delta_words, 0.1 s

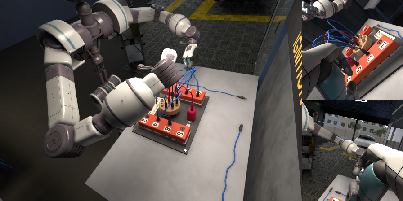R 8 429 658, -15 81 56, 42 -46 78, 7, tips 24 39 133, 27 77 135, 8 55 93. L 194 645 917, 16 91 -38, 49 26 84, 6, tips 24 -39 133, 26 -77 135, 9 -54 93. Base. Camera 807, -10 70 70, 99 14 0

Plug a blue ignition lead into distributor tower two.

R right 37 down 8 near 8 tipaway 1 cw 4 tipleft 5 open 1t500499500i500499500m500500500 L right 0 tipaway 0 close 1t500500500i500500500m500500500 B500500500
